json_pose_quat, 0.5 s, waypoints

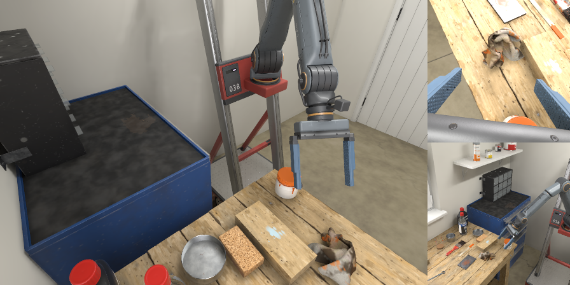R 641 -399 124, 50 -34 -80, -57 -82 0, 128. Camera 812 -882 593, -64 47 -61, 61 80 -3
{"arm": {"position": [0.641, -0.399, 0.124], "rotation": [0.093, 0.906, -0.282, 0.303], "gripper": 0.128}}

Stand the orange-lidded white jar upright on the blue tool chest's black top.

{"arm": {"position": [0.503, -0.357, 0.098], "rotation": [0.147, 0.846, -0.298, 0.416]}}
